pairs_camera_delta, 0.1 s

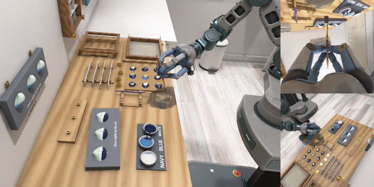R 86 -88 878, -80 53 -27, 18 -22 -96, 13, tips 0 -15 157, 15 0 157, 0 17 157, -15 0 157. Base. Camera 670, 8 -76 -64

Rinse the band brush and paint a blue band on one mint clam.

position x=-4 y=+11 z=+9 rotation rx=+0.0 ry=-0.3 rz=-0.3 grip=-13 thumb thumb_x=+0 thumb_y=+7 thumb_z=-4 index index_x=-13 index_y=-4 index_z=-7 middle middle_x=+2 middle_y=-8 middle_z=-4 ring ring_x=+10 ring_y=-4 ring_z=-5 | base forward=+0 left=+0 turn_left=+0.0
